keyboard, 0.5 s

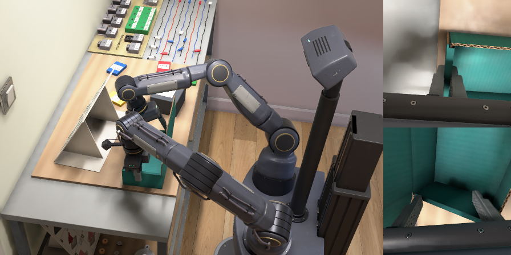R -65 1251 1366, 41 91 5, -90 42 -10, 82. L -106 1269 1169, 10 99 -1, 12 -1 99, 9. Base. Camera 1330, 4 67 75, 100 -6 0

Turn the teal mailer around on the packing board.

R> d5 r45 w76 k8 q5 j10 L> x8
